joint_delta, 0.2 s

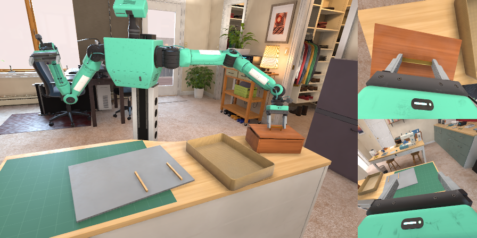R joints 1 36 46 143 -91 82 -3, 412 -346 1154, 78 57 -28, 57 -82 -8, 110. L joints 85 119 -113 68 -58 50 -48, 150 913 855, 36 8 -93, 27 -96 2, 80. Torso joints 632. Base. Camera 1338 579 1293, -91 -19 -36, -22 97 5

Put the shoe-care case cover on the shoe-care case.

R500500500500500500500500 L514511488512502475491488 B500500500
